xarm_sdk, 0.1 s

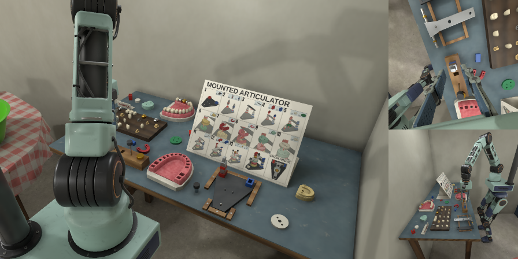R 419 343 979, 1 0 -100, 100 0 1, 40. Base. Camera -239 -367 1586, 73 39 -56, 47 -88 1
arm.set_servo_cartesian([418.7, 343.3, 978.6, 179.7, 0.2, 90.2])
arm.set_gripper_position(246)
base.move(0.0, 0.0, 0.0)

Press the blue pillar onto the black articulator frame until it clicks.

arm.set_servo_cartesian([418.7, 343.3, 958.6, 179.7, 0.3, 89.7])
